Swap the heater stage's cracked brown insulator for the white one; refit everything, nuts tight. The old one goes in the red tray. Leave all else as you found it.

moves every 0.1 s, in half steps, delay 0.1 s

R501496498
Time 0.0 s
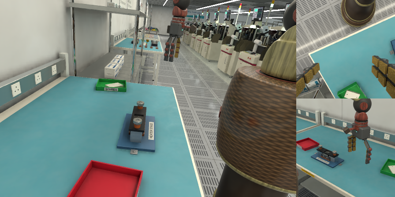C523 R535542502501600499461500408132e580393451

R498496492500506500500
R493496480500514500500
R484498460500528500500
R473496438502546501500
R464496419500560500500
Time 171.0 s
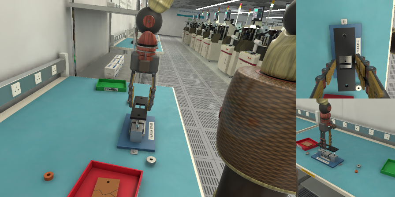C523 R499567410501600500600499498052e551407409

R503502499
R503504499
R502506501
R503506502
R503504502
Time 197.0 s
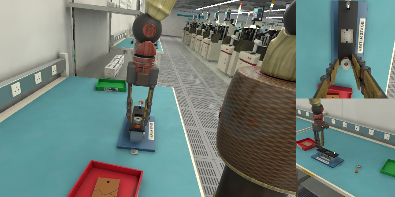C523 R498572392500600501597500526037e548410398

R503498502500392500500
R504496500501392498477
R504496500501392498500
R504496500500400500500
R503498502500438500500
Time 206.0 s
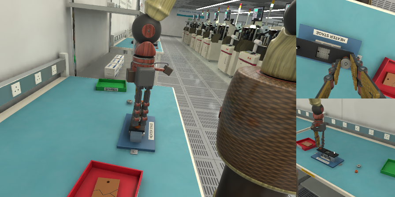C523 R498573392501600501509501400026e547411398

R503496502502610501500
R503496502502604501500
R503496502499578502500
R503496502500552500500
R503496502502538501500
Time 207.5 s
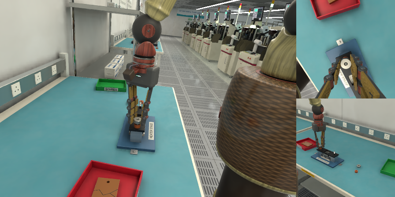C523 R498573392501600500419501558026e548411398

R503496502502600501511
R503496502502556501500
R503496502502502501500
R503496502500448500500
R503498499500408500500
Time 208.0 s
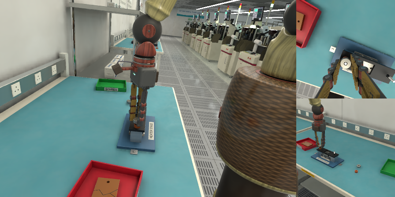C523 R498573392500600500454500589036e548411398

R502498501500394500500
R502496501500392500500
R502496501500392500500
R503496502500392500500
R503496502500392500500
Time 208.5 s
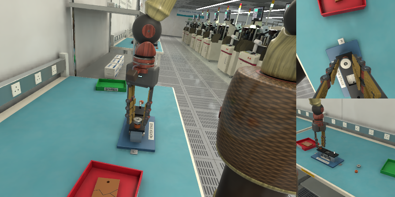C523 R498573392501600500400501509037e548411398

R503496502500394500500
R502496501500394500500
R502496501500392500500
R502498501500392500500
R502498501500392500500
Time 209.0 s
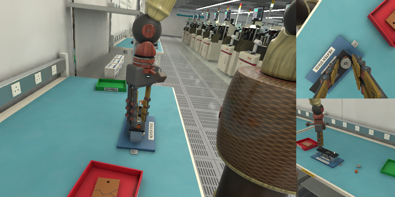C523 R498573392501600500440501420037e548411398

R501496503500392500500
R501496503500392500500
R503496502502392501500
R503496499502392501500
R503496499501392498500
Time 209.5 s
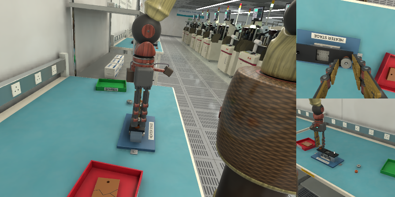C523 R498573392501600501537501407037e548411398

R502496501501394498500
R502498501500394500500
R502498501500392500500
R503496502500392500500
R504496500500392500500
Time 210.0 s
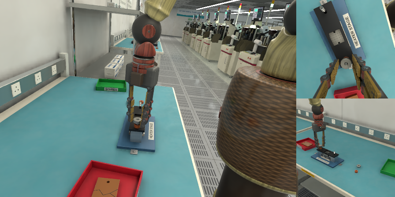C523 R498573392500600501599500483037e547411398

R504498500500392500500
R503498499500392500500
R503496499500392500500
R504496500500392500477
R504496500500394500500
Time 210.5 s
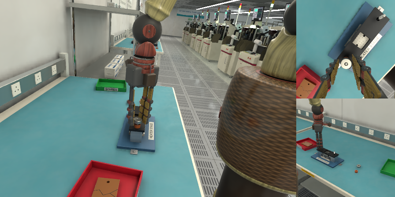C523 R498573392500600500565500576037e547410398

R503496502500400500500
R503496502500438500500
R503498502500478500500
hold
hold
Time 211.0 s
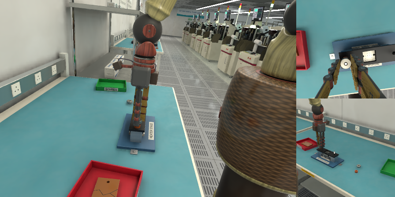C523 R498573392500600500512500599027e547410398

hold
hold
R502496501500546500500
R502496501500592500500
R502496501500608500500
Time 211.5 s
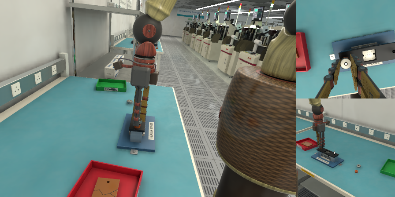C523 R498573392500600500536500593026e547410398

R502496501500610500500
R502496501500610500500
R502496501500610500500
R503496502500608500500
R503496502502608501500
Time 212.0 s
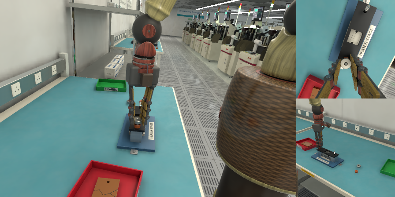C523 R498573392501600501599499517026e547411398

R503496502502610501500
R503496502499610502500
R503496502499610502500
R503496502499610502500
R503496502501610503500
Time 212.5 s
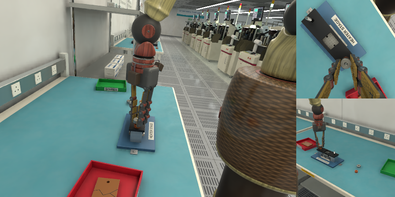C523 R498573392501600501565500424026e547411398

R503496502501608503500
R503496502500608500500
R503496502500610500500
R503496502502610501500
R503496502501608503500
